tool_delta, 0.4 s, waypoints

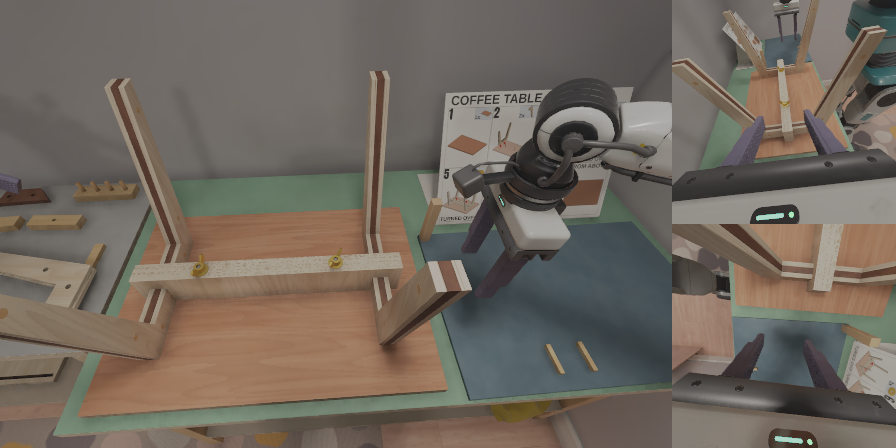R 224 418 264, 0 100 0, 0 0 100, 70. L -462 298 288, 83 55 6, 7 0 -100, 70. Base. Head 0 50. Camera 590, 0 76 65, 100 0 0

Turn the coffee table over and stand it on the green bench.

R501504570500507500500 L431500546500501500500 B500500500 E499500
